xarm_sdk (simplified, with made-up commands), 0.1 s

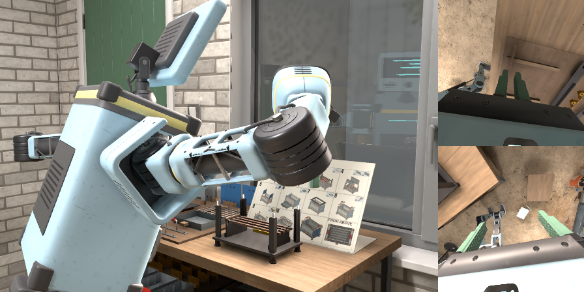R 330 -340 305, 1 0 -100, 0 -100 0, 110. L 140 629 80, 0 -1 -100, 94 33 0, 14. Base. Camera -263 -1110 482, 46 88 -11, 89 -46 0
right.set_servo_cartesian([329.9, -340.4, 305.2, 179.9, -0.5, 0.0])
right.set_gripper_position(850)
left.set_servo_cartesian([139.7, 629.3, 80.4, 180.0, 0.7, 109.3])
left.set_gripper_position(109)
base.move(0.0, 0.0, 0.0)

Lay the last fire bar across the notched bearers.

right.set_servo_cartesian([329.7, -340.4, 305.1, 179.9, -0.5, 0.0])
left.set_servo_cartesian([141.8, 621.8, 74.4, 180.0, 0.6, 109.3])
left.set_gripper_position(170)
base.move(-0.2, 0.0, 0.0)
